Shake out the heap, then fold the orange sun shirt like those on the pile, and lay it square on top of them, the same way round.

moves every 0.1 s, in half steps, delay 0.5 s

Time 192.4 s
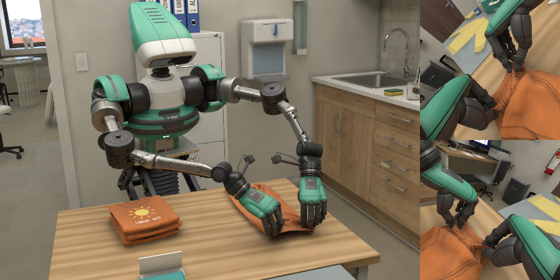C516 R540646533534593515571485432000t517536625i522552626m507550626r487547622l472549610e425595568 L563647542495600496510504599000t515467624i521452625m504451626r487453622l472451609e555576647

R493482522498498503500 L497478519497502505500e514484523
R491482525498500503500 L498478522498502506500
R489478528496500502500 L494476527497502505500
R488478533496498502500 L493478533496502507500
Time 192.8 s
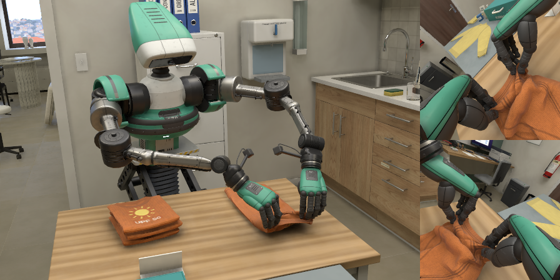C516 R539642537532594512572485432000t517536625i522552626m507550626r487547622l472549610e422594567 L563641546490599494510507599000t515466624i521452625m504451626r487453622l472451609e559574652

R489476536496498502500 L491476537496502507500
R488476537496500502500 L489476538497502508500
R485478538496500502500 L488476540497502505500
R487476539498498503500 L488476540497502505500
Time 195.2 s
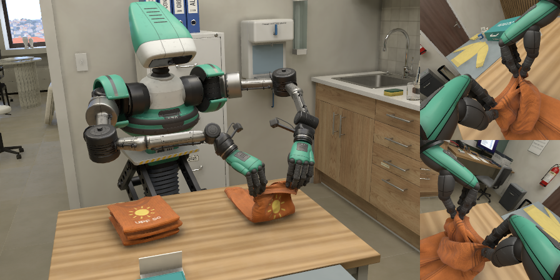C516 R531628559527596505573483434000t517537625i522552626m507550626r487547622l472549610e414589564 L556627567477596486513517598000t515466624i521451625m504451626r487453622l472451609e569567679

B443511499
B451510500
B463508500
B479504500
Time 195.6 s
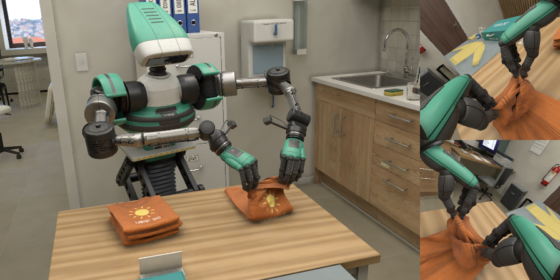C516 R524628577526596505574483434000t517537625i522552626m507550626r487547622l472549610e408589582 L550627586477596486513517598000t515466624i521451625m504451626r487453622l472451609e562567697

hold
R502506489
hold
hold
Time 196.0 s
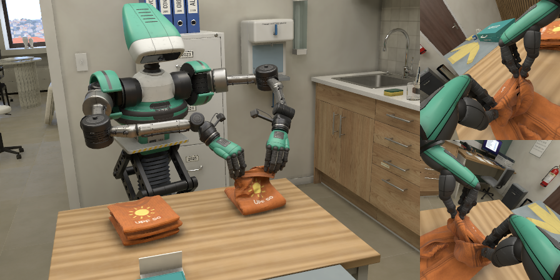C516 R517627598526596504573483434000t517537625i522552626m507550626r487547622l472549610e401589602 L542627606477596486513517598000t515466624i521451625m504451626r487453622l472451609e555567717

hold
hold
hold
hold
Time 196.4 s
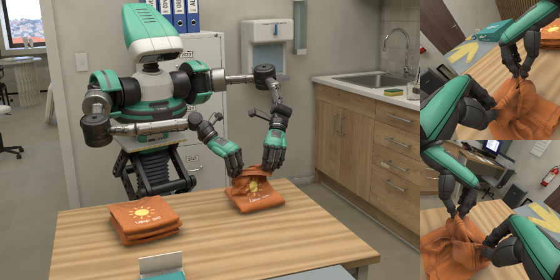C516 R516628598526596504573483434000t517537625i522552626m507550626r487547622l472549610e400589604 L542627606477596486513517598000t515466624i521451625m504451626r487453622l472451609e555567718

hold
hold
hold
R498502503 L498502503
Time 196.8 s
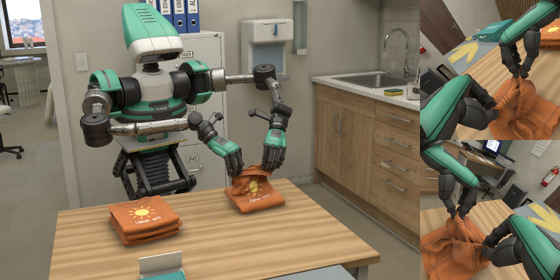C516 R516628599526596504574483434000t517537625i522552626m507550626r487547622l472549610e400589604 L542627607477596486513517598000t515466624i521451625m504451626r487453622l472451609e555567718

R498506506498500499500 L498506506498500499500
R498510511497500498500 L498510511496500500500
R496512514495500497500 L497512515494500498500
R495514518494500498500 L497516519494500498500
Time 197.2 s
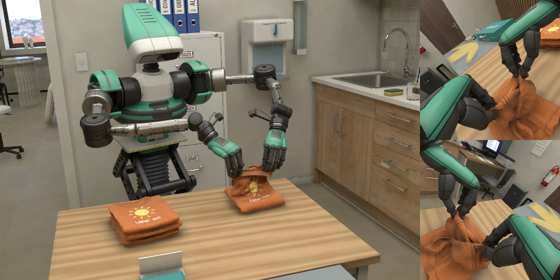C516 R516628598526596504574483434000t517537625i522552626m507550626r487547622l472549610e400589603 L542627607477596486513517598000t515466624i521451625m504451626r487453622l472451609e555567718

R495518518492500497500 L497518519492498497500
R495520518492500497500 L497520519492498497500
R494520517494500498500 L495520518495500497500
R495518516495500497500 L495518518495500497500
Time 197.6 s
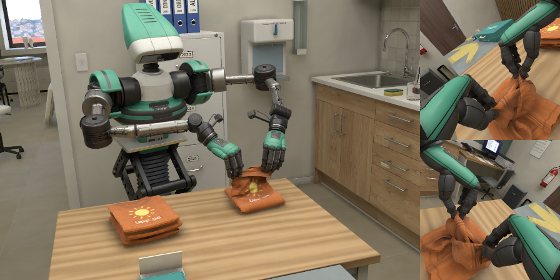C516 R516630600527596502573481435000t517537625i522552626m507550626r487547622l472549610e399590604 L541629609477596484513519597000t515466624i521451625m504451626r487453622l472451609e555568721

R495520516495500497500 L495518518494500498500
R494522517494500498500 L497520519494498498500
R495520518494502498500 L495520518494500498500
R495520518494502498500 L496520517494500498500
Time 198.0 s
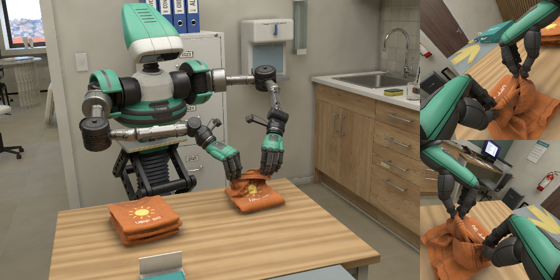C516 R515634603529596498573476436000t517537625i522552626m507550626r487547622l472549610e399593604 L541633612479596479513524596000t515466624i521451625m504451626r487453622l472451609e556570725

R496518514495500497500 L497518515494500498500t504465484
R495514511495500497500 L499514513
R496512507 L499510509497500498500
hold
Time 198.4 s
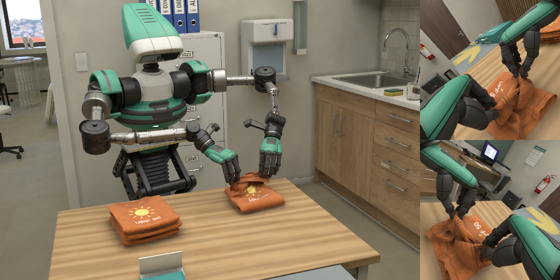C516 R514637606530595494572473436000t517537625i522552626m507550626r487547622l472549610e398595605 L540637615481595476512527595000t515466624i521451625m504451626r487453622l472451609e556572728

L501502503
hold
R500498500
hold
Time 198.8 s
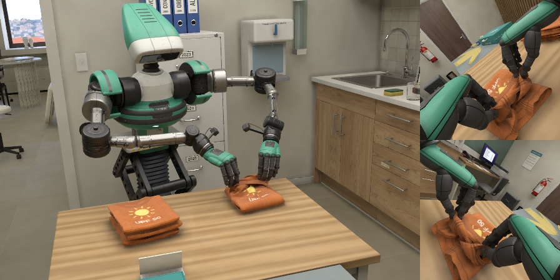C516 R514641609532594490571469437000t517537625i522552626m507550626r487547622l472549610e397599606 L540640618482594472513530594000t515466624i521451625m504451626r487453622l472451609e556574732

hold
hold
hold
hold
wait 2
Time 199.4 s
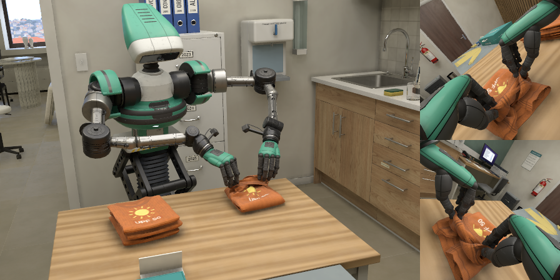C516 R514641609532594490571469437000t517537625i522552626m507550626r487547622l472549610e398599606 L540641618482594472513531594000t515466624i521451625m504451626r487453622l472451609e556574732

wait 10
R498500503499500502500 L498500503
R497502508500500504500 L497500505503500499500
R497502512503500507500 L496500509507498497500
R495500516505500508500 L496500514508498495500
R493500515502500508500 L495502516508500495500
R494502517502500508500 L495502516508500495500
R496502514503502507500 L494502513507500497500
R496502509 L497500508504500498500
R497500505501500503500
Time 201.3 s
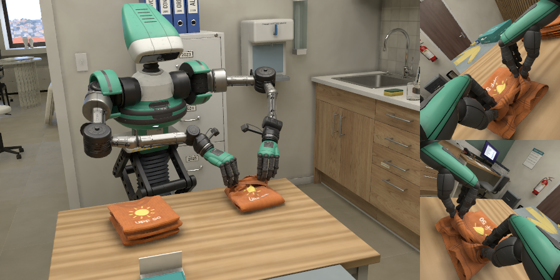C516 R513642611529595492572473436000t517537625i522552626m507550626r487547622l472549610e399598606 L539641620484595475513527595000t515466624i521451625m504451626r487453622l472451609e556572733

L501498503
hold
hold
Rt503535482i497480490r500501500 Lt504466485r500499500
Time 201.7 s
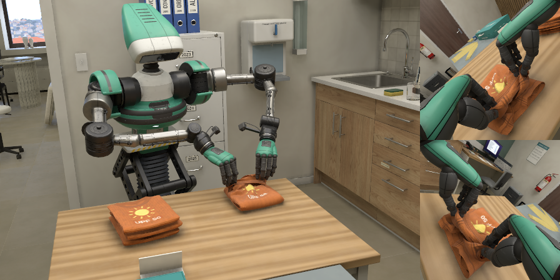C516 R512642614525597493573477435000t517537625i522552626m507550626r487547622l472549610e400598606 L538642623486597479513523596000t515466624i521451625m504451626r487453622l472451609e556570733

Rt501522491i498491496m498499498r499508501l498507501 L500498500501500498500t502479492i499507497m500501498r499491501l497492502
R499498497501500503500t498494499i499514501m498519501r499522502l497520502 L501498498503500499500t500504500i500485502m500486501r499478502l497480503
Rt498475500i500527499m498530499r500529500l500533500 L501498498504500498500t500522500i500471501m500469500r498470500l500467500
R501498498502500504500t498468500i499527498m499528499r500527499l501524500 Lt500528500i500470499m501472499r500474499l503474499
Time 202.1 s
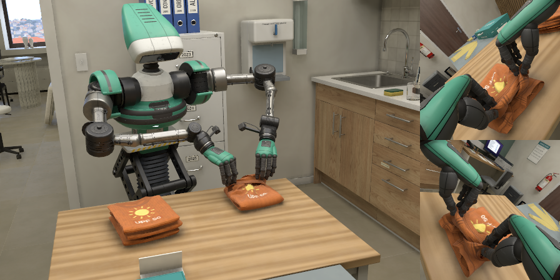C516 R512642614524597493573477436000t517537625i522552626m507550626r487547622l472549610e400598606 L538642623486597479513523596000t515466624i521451625m504451626r487453622l472451609e556570733

R500498500502500504500t499476500m499516499r501515498l503517498 L500498500504500498500t500522500m501482499r502485498l503484498
R500498500502500504500t500490500i500507499m500506500r501508499l502508498 L500498500506500499500t500509499m500492499r502492499l502493498
R498498499502500504500t500498500l501505499 L501498498506500499500t500501500l501497499
R499498497504502505500 L501498498504500498500m500498500
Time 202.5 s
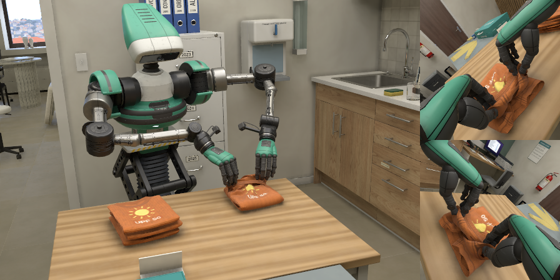C516 R512642614522597493573478435017t516533624i521565627m505567626r486566624l469568612e401597606 L538642623487597481513521597017t515469624i521438627m503437627r486434624l469432612e556569733

R499498497503502507500 L501498498505500496500
R501498498501500506500 L501498498507500497500
R500498500501500506500 L501498498506500499500
R498498499502500504500 L501498498504498498500
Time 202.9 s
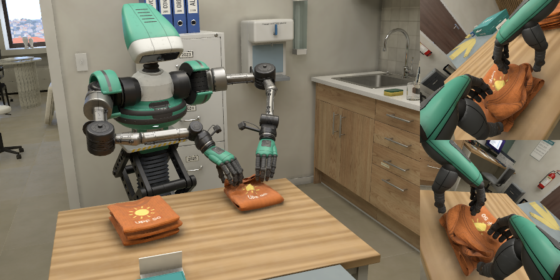C516 R512642614520598495574482435058t515510624i521583625m504583625r488583622l472585609e402596606 L539642623488598484513518597058t515490624i521417625m504417625r488417622l473415609e556568732

R498498499502500504500 L501498498504500498500
R499498497502500504500 L500498500504500498500
L500498500504500498500
R500500500501500503500 L500500500
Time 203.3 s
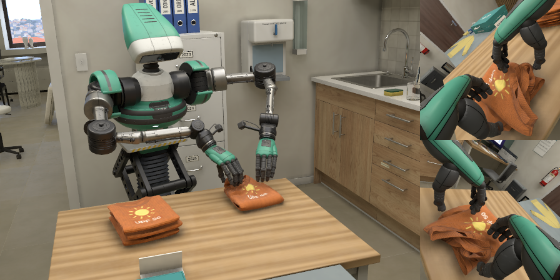C516 R512642613516599496574486434057t515510624i521583625m504583626r488583622l472586609e403595606 L539641623490599487513514598057t515489624i521417625m504417625r488417622l473414609e556567730

R500500500
hold
hold
hold
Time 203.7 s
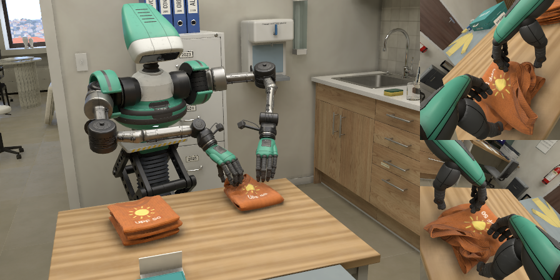C516 R511642613513599498574488434057t515510624i521583625m504583626r488583622l472586609e403595606 L539641622491599490513512598057t515489624i521417625m504417625r488417622l473414609e556567729

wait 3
R499500502502500501500 L500498500500502500500
R498504503502500504500 L502496501500504500500
R497506505503502507500 L504494500500506500500
R495508508505502508500 L507492500500508500500
R496508509503502507500 L509490501498512499500
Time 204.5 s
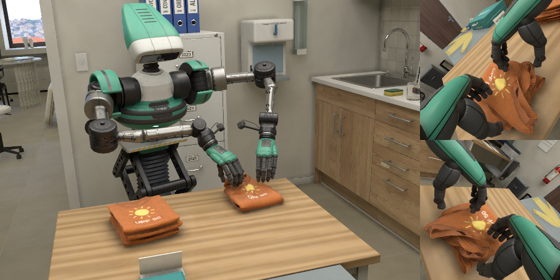C516 R511642613513599498574489434057t515510624i521583625m504583626r488583622l472586609e404594606 L539641622492599490513511599057t515489624i521417625m504417625r488417622l473414609e556566729

R495506511503502507500 L509488501498514499500
R494504513 L509488501497516501500
R493502515502502504500 L510488499497518501500
R491502518502504504500 L509490501497518501500
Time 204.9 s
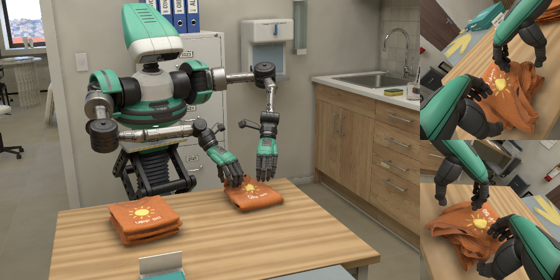C516 R511643614509600500574493433057t515510624i521583625m504583626r488583622l472586609e405594606 L540640622491599491517511598057t515489624i521417625m504417625r488417622l473414609e556567729

R490500520501504503500 L508488498498516499500
R489500521501504503500 L508490498498516499500
R489500524501504503500 L506492499497516501500
R489500524501504503500 L506496499497514501500
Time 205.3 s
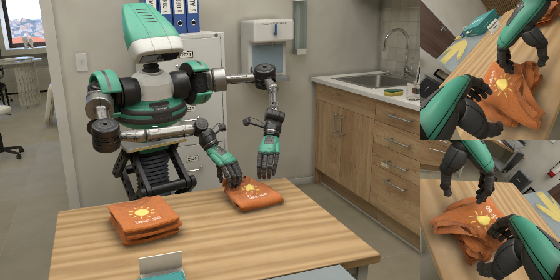C516 R509644616505600501573497432057t515510624i521583625m504583626r488583622l472586609e406595607 L542638622491599490528512595057t515489624i521417625m504417625r488417622l473414609e556569730

R490500527 L504498498497514501500
R489500524502502501500 L504498498497514501500
R489502524 L504498498497514501500
R490502522 L507496497498514499500
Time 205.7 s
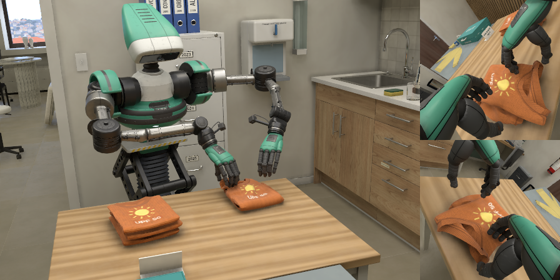C516 R507644621503600502571499430057t515510624i521583625m504583626r488583622l472586609e407595607 L544636622490599489539514591057t515489624i521417625m504417625r488417622l473414609e556571729

R490502522 L506498499498516499500
R491502521 L504498498497516501500
R490504520 L505498496497516501500
R490504520 L505498496497516501500
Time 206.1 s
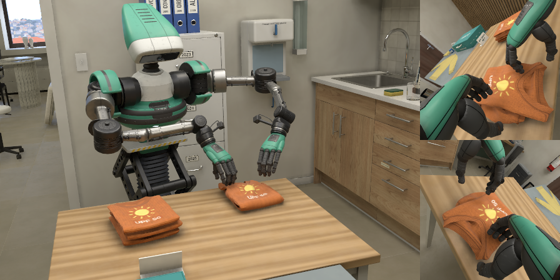C516 R505645626503600503570500429057t515510624i521583625m504583626r488583622l472586609e407596607 L544636622488599488548516586057t515489624i521417625m504417625r488417622l473414609e556573727

R490504520 L504498498497516501500
R490504520 L504498498497514501500
R490504520 L504500498497514501500
R492502516 L504498498497514501500
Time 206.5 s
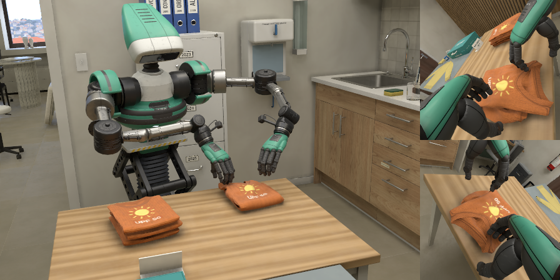C516 R503645630503600503570500429057t515510624i521583625m504583626r488583622l472586609e407596607 L545635621487598488557517580057t515489624i521417625m504417625r488417622l473414609e556574725

R493500515 L502498497497512501500e498498484
R493492515 L504500498497510501500
R491484513 L504498498498510499500
R491472511 L501498498498508499500
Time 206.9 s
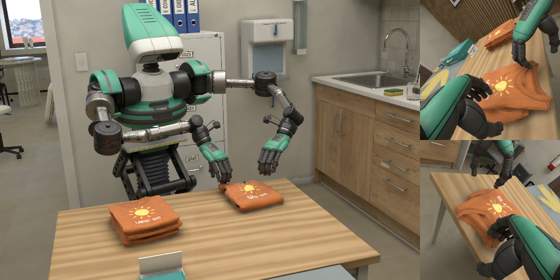C516 R501646634503600503570500429057t515510624i521583625m504583626r488583622l472586609e407597608 L546635620486598487566519573057t515489624i521417625m504417625r488417622l473414609e555576722

R491466511 L501498498498506499500
R493468507e503496499 L501500498499504502500
R496476507
R498488503 L500500500500502500500
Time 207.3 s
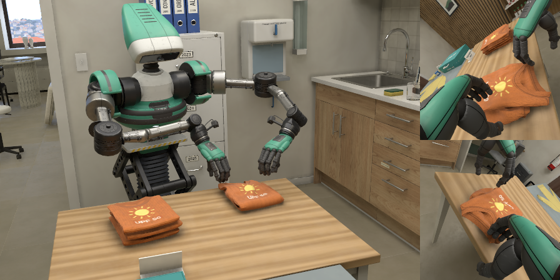C516 R500645637503600503570500429057t515510624i521583625m504583626r488583622l472586609e407597608 L547635620485598487571520567057t515489624i521417625m504417625r488417622l473414609e555576719

hold
R500498500
hold
Rt500502500i500499500r500499500l500498500 Li500501500m500501500l500501500
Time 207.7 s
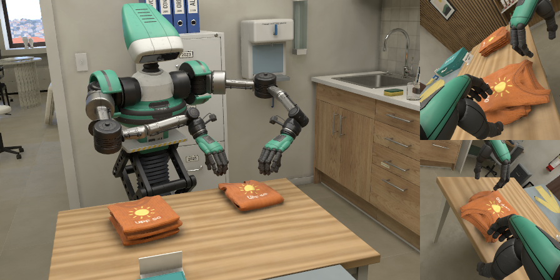C516 R498639638503600503570500429057t515510624i521583625m504583626r488583622l472586609e407596607 L547635619484598486573521565057t515489624i521417625m504417625r488417622l473414609e555577718

R500498496498498499500i500498500m500499500
R500494488497496498500 L500502500
R500492481495492497500 L500502500499500502500
R502488475496488495500 L498502499
R503486466494486494500 L497502501498502503500
R503484462493484493500 L497504498
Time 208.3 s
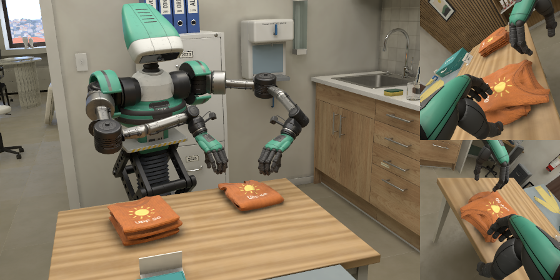C516 R498638639503600503570500429056t515511624i521583625m504583626r488583622l472585610e407596607 L547635619484598486574521564057t515489624i521417625m504417625r488417622l473415609e555577717

R504486460491482492500 L497506498498500503500
R504488460492482490500 L497506498496500502500
R505492463492482490500 L498506499495502504500
R506494466494484491500 L498506499
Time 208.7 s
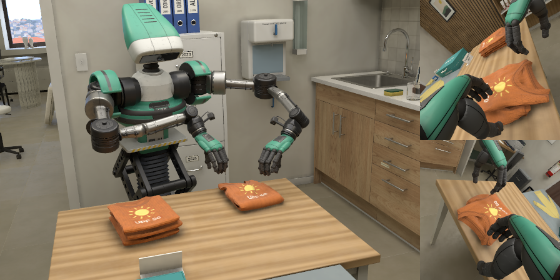C516 R499637634505600500575496434054t515512624i521581625m504582626r488582622l472584610e403593605 L547635619483598486574522564057t515489624i521418625m504418625r488417622l473415609e555577717

R507498467493484493500 L497506498497502505500
R510502466494484491500 L497508498497502505500
R510506466495484490500 L497508498497502505500
R512508467495484490500 L497506498
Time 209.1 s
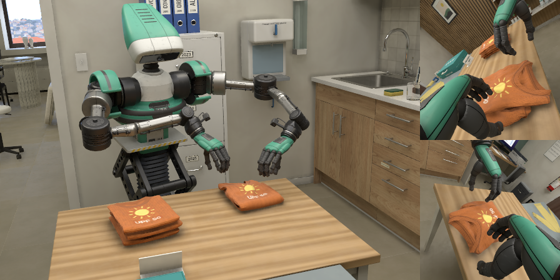C516 R500634626511599495582488444054t515512624i521581625m504582626r488582622l472584610e396591603 L546636619481597484574525563057t515489624i521418625m504418625r488417622l473415609e554579717

R513510465495482490500 L497506498498500503500
R513510465495482490500 L497506498498502503500e497516498
R510512466495484490500 L498506499495502504500e497520501
R511512469495484490500 L497506498e497518501
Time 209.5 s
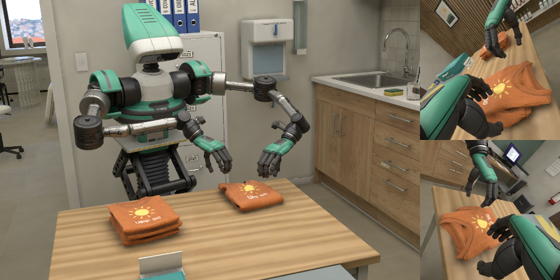C516 R502634619518598492587481455054t515512624i521581625m504582626r488582622l472584610e391590603 L546638618478596482574529561057t515489624i521418625m504418625r488417622l473415609e554581716

R510512473497486491500 L498504499498500503500e497514501
R510508478498488492500 L498502499e498512499
R505506484499492494500
R504504491498496496500
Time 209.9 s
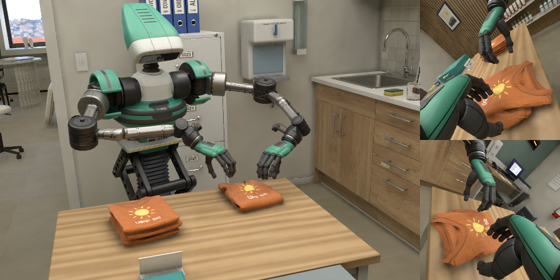C516 R505636612525596491590473467054t515512624i521581625m504582626r488582622l472584610e387591603 L545639618475595481574531560057t515489624i521418625m504418625r488417622l473415609e553583716

R502500494 L500498500
hold
R500498500
hold
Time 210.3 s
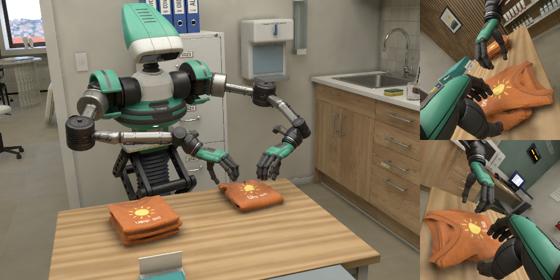C516 R507638607532594492591467476054t515512624i521581625m504582626r488582622l472584610e385591603 L545640617474594479573534559057t515489624i521418625m504418625r488417622l473415609e553586716

hold
hold
hold
R501498503
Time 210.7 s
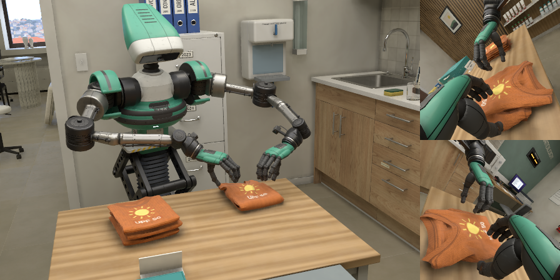C516 R508639605533594492591466477054t515512624i521581625m504582626r488582622l472584610e385591603 L545640617474594479573534559057t515489624i521418625m504418625r488417622l473415609e553586716

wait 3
R502504501t500495500i500505500m500505499r500505500l501503500 L498502499t500504500i500496500m500496500r500496500l500498500
R503508502501498503500 L498504499501502498500
R507516504501498506500m500504500 L497510498502502497500
R508518503501500506500l500503500 L497512498503500495500t500501500l500499500
R508522503501502506500 L497514498l500499500
R507520504502500504500 L498514499503500495500l500498500
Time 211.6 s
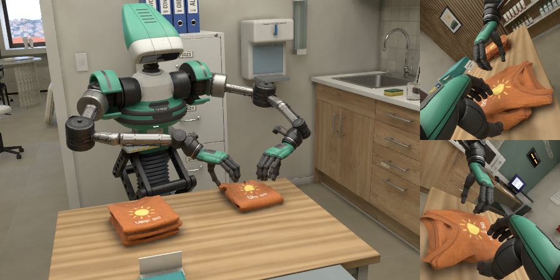C516 R508638606533594492591466477054t515512624i521581625m504582626r488582622l472584610e386591603 L545640617474594479573534559057t515489624i521418625m504418625r488417622l473415609e553586716

R503518502502500504500 L498514499
R502516501501500503500 L498512499502500497500l500499500
R500516500 L500514500
R500518500501500503500 L499516502501500498500
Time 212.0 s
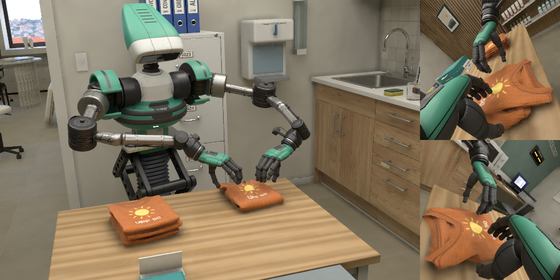C516 R509641606530595492592469477064t515508624i521586625m504587625r488587622l473588609e388591603 L544642617475595481574532559064t515493624i521414625m504414625r488413622l473413609e553586715

R500518500 L499516502501500498500
R500516500501500503500 L500514500502500497500
R499514502 L500512500
R500510500 L500510500
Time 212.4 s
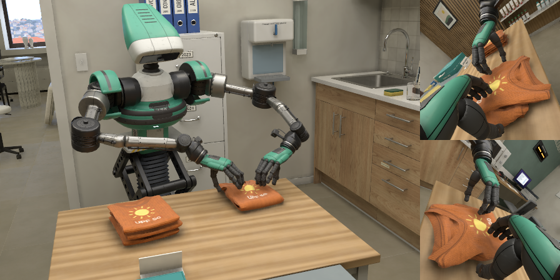C516 R510646607528596493593472477064t515507624i521586625m504587625r488587622l473589609e390593603 L544645617478596482575528560064t515493624i521414625m504414625r488413622l472411609e552587714

R500508500499500502500 L499508502
R500504500 L500504500
R500502500
hold
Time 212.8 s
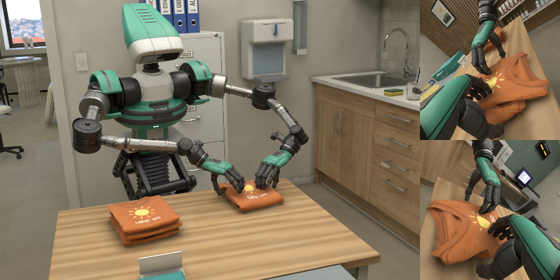C516 R510649607526596494593473477064t515507624i521586625m504587625r488587622l473589609e391594604 L544649617479596484576526560064t515493624i521414625m504414625r488413622l472411609e552588713

R500500500 L497504501
hold
hold
hold
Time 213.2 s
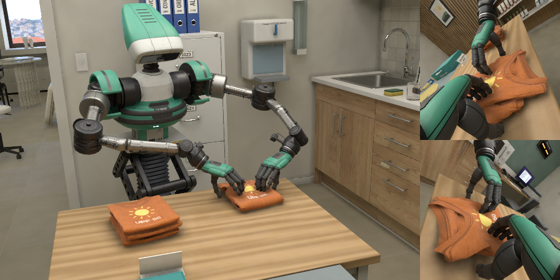C516 R510651607525597493594474477064t515507624i521586625m504587625r488587622l473589609e392594604 L544650617480597483576526560064t515493624i521414625m504414625r488413622l472411609e552588713

hold
R503500499501500498500t500504500i500497500m500498500r500498500l500498500 L498502499499500502500t500498500i500502500m500502500r500502500l500501500
R504498498500500496500t500506500i500494500m500495500r500495500l500495500 L497500498498500503500t500495500i500505500m500505500r500505500l500504500
R504498498499500494500t500506500 L495500497497500505500i500505500
R503500499497500493500t500505500i500495500m500495500r500495500l500496500 L495500497496500507500t500495500i500505500m500505500r500505500l500504500
R504502500497500493500t500504500i500495500m500495500r500495500l500495500 L495500497496500507500t500495500i500505500m500505500r500505500l500504500
R504502500499500494500t500504500i500495500m500495500r500495500l500495500 L495500497497500505500i500505500m500505500r500505500l500504500
R506500499499500494500t500504500i500495500m500495500r500495500l500496500 L495502497495500504500t500496500i500505500m500505500r500505500l500504500
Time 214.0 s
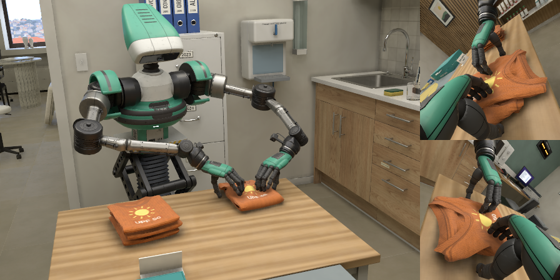C516 R510651607526596494593473477059t515510624i521583625m504585625r488585622l473587609e391595604 L544650616479596483575527560061t515492624i521416625m504416625r488415622l473413609e552588713

R506500499499500494500t500504500i500495500m500495500r500495500l500495500 L497502498495500504500t500496500i500505500m500505500r500505500l500504500
R504500500499500494500i500495500m500495500r500495500l500495500 L497502498497500505500t500496500i500505500m500505500r500505500l500504500
R503500499499500494500t500503500i500496500m500495500r500495500l500495500 L497502498497500505500t500496500i500505500m500505500r500505500l500504500
R503502499499500494500t500503500i500496500m500495500r500494500l500495500 L495502497497500505500t500496500i500505500m500505500r500505500l500504500
